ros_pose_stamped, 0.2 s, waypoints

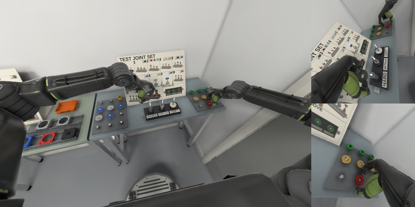R 485 -443 836, 0 -1 -100, 96 -27 0, 48, tips 15 16 125, 24 78 126, 6 78 126, -10 40 66, -22 39 59. L 490 -39 934, 0 0 -100, -67 74 0, 20, tips 17 -22 107, 17 -70 108, 6 -45 64, -10 -41 58, -22 -41 52. Base. Head -10 48. Camera 100 -16 1331, 66 -11 -75, -17 -98 0
right_pose: {position: {x: 0.4849, y: -0.4429, z: 0.8363}, orientation: {x: 0.796, y: 0.605, z: -0.005, w: 0.003}}
right_gripper: {position: 0.0476}
right_thumb: {thumb_x: 0.0151, thumb_y: 0.0156, thumb_z: 0.1246}
right_index: {index_x: 0.0239, index_y: 0.0781, index_z: 0.1258}
right_middle: {middle_x: 0.0065, middle_y: 0.0784, middle_z: 0.1258}
right_ring: {ring_x: -0.0098, ring_y: 0.0401, ring_z: 0.0658}
right_little: {little_x: -0.0216, little_y: 0.0388, little_z: 0.0593}
left_pose: {position: {x: 0.4898, y: -0.0390, z: 0.9340}, orientation: {x: 0.361, y: -0.932, z: 0.001, w: 0.002}}
left_gripper: {position: 0.0198}
left_thumb: {thumb_x: 0.0166, thumb_y: -0.0224, thumb_z: 0.1067}
left_index: {index_x: 0.0172, index_y: -0.0699, index_z: 0.1077}
left_middle: {middle_x: 0.0061, middle_y: -0.0447, middle_z: 0.0642}
left_ring: {ring_x: -0.0104, ring_y: -0.0413, ring_z: 0.0576}
left_little: {little_x: -0.0217, little_y: -0.0409, little_z: 0.0521}
base: {forward: 0.0000, left: 0.0000, turn_left: 0.000}
head: {pan: -0.174, tilt: 0.839}

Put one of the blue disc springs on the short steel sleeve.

right_pose: {position: {x: 0.4851, y: -0.4429, z: 0.8362}, orientation: {x: 0.796, y: 0.605, z: -0.004, w: 0.003}}
right_gripper: {position: 0.0477}
right_thumb: {thumb_x: 0.0152, thumb_y: 0.0157, thumb_z: 0.1247}
right_index: {index_x: 0.0239, index_y: 0.0788, index_z: 0.1257}
right_middle: {middle_x: 0.0065, middle_y: 0.0785, middle_z: 0.1257}
right_ring: {ring_x: -0.0099, ring_y: 0.0401, ring_z: 0.0656}
right_little: {little_x: -0.0214, little_y: 0.0387, little_z: 0.0593}
left_pose: {position: {x: 0.4928, y: -0.0811, z: 0.9388}, orientation: {x: 0.433, y: -0.901, z: 0.000, w: 0.002}}
left_gripper: {position: 0.0048}
left_thumb: {thumb_x: 0.0166, thumb_y: -0.0255, thumb_z: 0.1056}
left_index: {index_x: 0.0179, index_y: -0.0652, index_z: 0.1062}
left_ring: {ring_x: -0.0105, ring_y: -0.0415, ring_z: 0.0575}
left_little: {little_x: -0.0210, little_y: -0.0401, little_z: 0.0526}
base: {forward: -0.0001, left: -0.0001, turn_left: 0.000}
